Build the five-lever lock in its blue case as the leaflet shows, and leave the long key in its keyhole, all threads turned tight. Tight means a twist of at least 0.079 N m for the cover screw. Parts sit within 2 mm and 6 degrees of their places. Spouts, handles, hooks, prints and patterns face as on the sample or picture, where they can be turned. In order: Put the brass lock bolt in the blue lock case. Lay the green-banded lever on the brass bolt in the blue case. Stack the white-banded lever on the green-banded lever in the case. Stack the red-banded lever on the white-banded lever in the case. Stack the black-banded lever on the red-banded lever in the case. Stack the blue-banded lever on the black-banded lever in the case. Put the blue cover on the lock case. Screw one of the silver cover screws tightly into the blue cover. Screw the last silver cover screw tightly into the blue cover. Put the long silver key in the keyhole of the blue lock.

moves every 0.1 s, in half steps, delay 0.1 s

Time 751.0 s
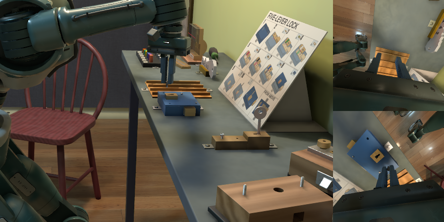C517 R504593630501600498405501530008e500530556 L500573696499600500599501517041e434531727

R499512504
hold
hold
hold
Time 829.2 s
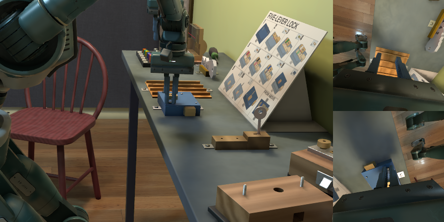C517 R507600605500600500400500498007e487501547 L500573696499600500599501517041e434531727

R500502500500500500510
R500502500500500500506
R500500500
R500488500500498500500
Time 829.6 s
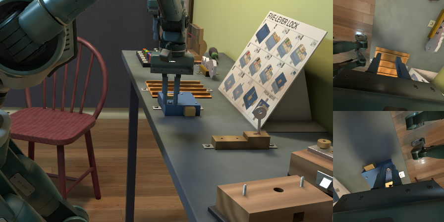C517 R507600605500600500400500499013e487501547 L500573696499600500599501517041e434531727

R501472498500494500500
R503448497500486500500
R507430492500474500500
R519420478499462502500
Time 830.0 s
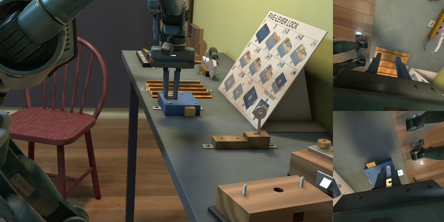C517 R507594605500600499400500494013e486499545 L500573696499600500599501517041e434531727

R534422462497450501507
R550442444498442499500
R561466431498438499500
R568486425498434499500
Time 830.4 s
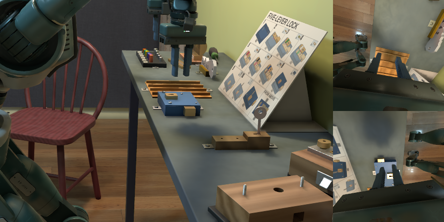C517 R514578597501600499408500460020e484498533 L500573696499600500599501517041e434531727

R570496424498430499500
R570500424498428499500
R570500424499430497500
R568500424499432497500
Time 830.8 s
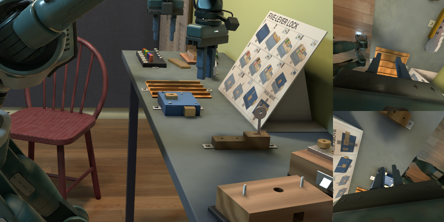C517 R529576581501600498439499421020e487506520 L500573696499600500599501517041e434531727

R570500424499432497500
R570500424499436497500e505526476
R568502425499442497500
R564508428499450497500
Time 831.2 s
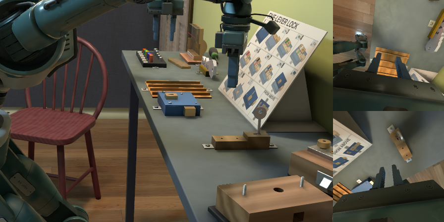C517 R544576564503600499484499401020e488513513 L500573696499600500599501517041e434531727

R559514437499458497500
R540520458499474497500
R521520478499486497500
R509512493
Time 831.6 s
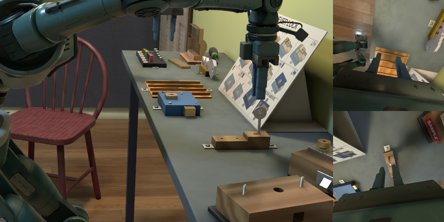C517 R555579551504600499513499401020e490519511 L500573696499600500599501517041e434531727

R503504499500498500500
hold
hold
R499516502502500501500
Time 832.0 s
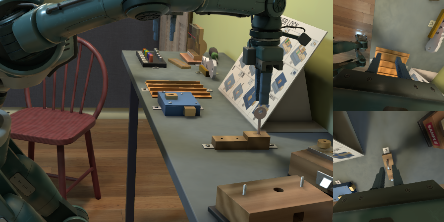C517 R556581550504600499516499401020e490520511 L500573696499600500599501517041e434531727

R499532502
R500538500501500503500
R500530500
R500522500
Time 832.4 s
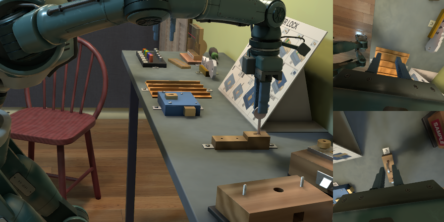C517 R556587550503600500516500401020e491522510 L500573696499600500599501517041e434531727

R500516500
R500508500
hold
hold
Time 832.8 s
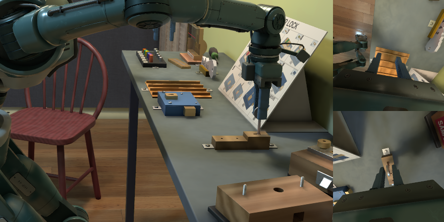C517 R556590550503600500516500401020e492524510 L500573696499600500599501517041e434531727

R500500500500500500480
hold
hold
hold
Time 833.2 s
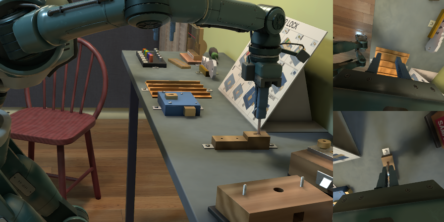C517 R556590550503600500516500401004e492524510 L500573696499600500599501517041e434531727

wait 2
R500498500
R500488500
R500476500
R500466500
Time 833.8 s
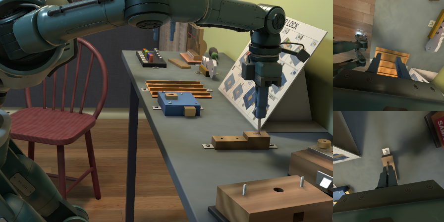C517 R556589550503600500516500401003e492524510 L500573696499600500599501517041e434531727

R499460502
R492448510
R482440523e490466509
R466450549e489464513
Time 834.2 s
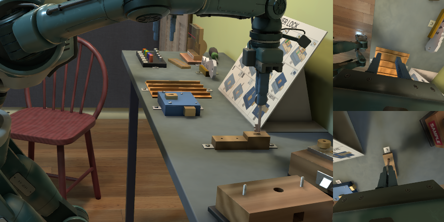C517 R556580551503600500516500401003e491520511 L500573696499600500599501517041e434531727

R448466572e492470516
R440484584e496476520
R439494586499500502500e499478525
R439500586e503480531
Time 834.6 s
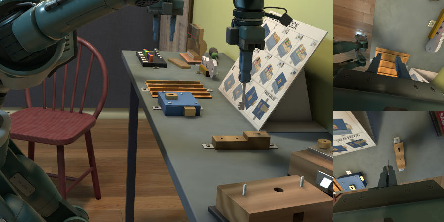C517 R546572564503600500516500401003e489514514 L500573696499600500599501517041e434531727

R438500588e505482536
R438502588499500502500e505482543
R439502586e505482547
R441500586501500503500e504482551
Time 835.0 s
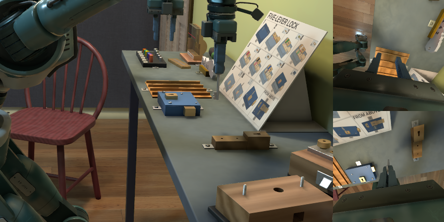C517 R533572583502600499516499401003e489509522 L500573696499600500599501517041e434531727

R441500586
R439502586499500502500
R439504586
R443512581
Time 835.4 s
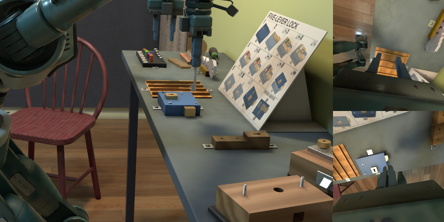C517 R522573599501600499516499401003e490506534 L500573696499600500599501517041e434531727

R448522572
R467530547
R485530522
R495518507
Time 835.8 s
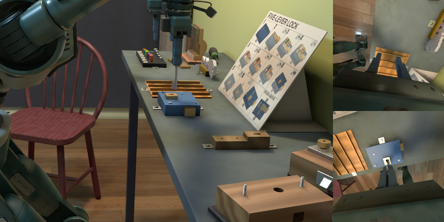C517 R510577617501600499516499401003e491506546 L500573696499600500599501517041e434531727

hold
R500500500
hold
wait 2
R498502499499498502500
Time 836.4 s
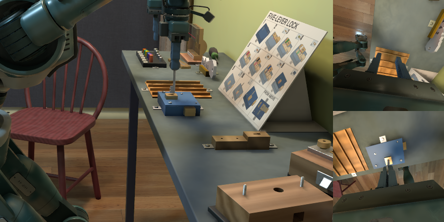C517 R509579618501600499516499401003e491506547 L500573696499600500599501517041e434531727

R496504500499498504500
R497506501
R500506500
R500506500
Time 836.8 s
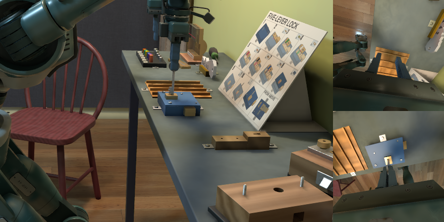C517 R508580618499600499517499401003e492507547 L500573696499600500599501517041e434531727

R500506500
R500506500
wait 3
R497504501
hold
